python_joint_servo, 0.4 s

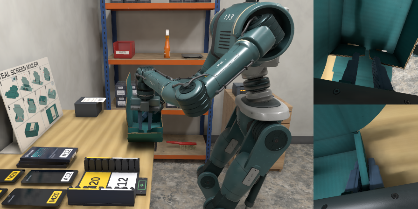R joints 16 24 -51 108 -5 -77 52, 455 -113 803, 63 -4 -78, 3 -100 7, 12. L joints 51 28 -69 99 55 -95 -27, 426 97 848, 3 1 -100, -100 0 -3, 25. Torso joints 436. Base. Camera 364 1083 1252, 1 -95 -30, -100 -2 0
right.servo_j([0.281, 0.418, -0.886, 1.884, -0.085, -1.352, 0.907])
right.gripper.move(0.012)
left.servo_j([0.889, 0.487, -1.211, 1.736, 0.957, -1.651, -0.464])
left.gripper.move(0.025)
torso.move(0.436)
base.move(0.000, 0.000, 0.000)

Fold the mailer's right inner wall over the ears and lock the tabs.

right.servo_j([0.280, 0.399, -0.902, 1.852, -0.126, -1.361, 0.922])
right.gripper.move(0.020)
left.servo_j([0.881, 0.485, -1.219, 1.719, 0.956, -1.644, -0.471])
left.gripper.move(0.027)
torso.move(0.435)
